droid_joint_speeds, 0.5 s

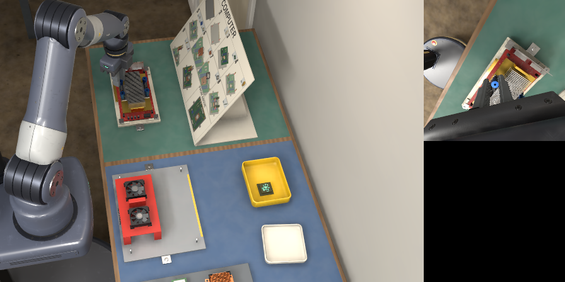R joints -60 44 81 0 55 -81, 302 424 878, 0 0 -100, 63 78 0, 18. Torso joints 484. Base. Camera 236 -845 2269, 17 57 -80, 98 -21 6

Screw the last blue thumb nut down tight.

[0.01, 0.02, -0.02, 0.01, 0.01, 1.08, 1.00, 0.000, 0.000, 0.000, 0.000]
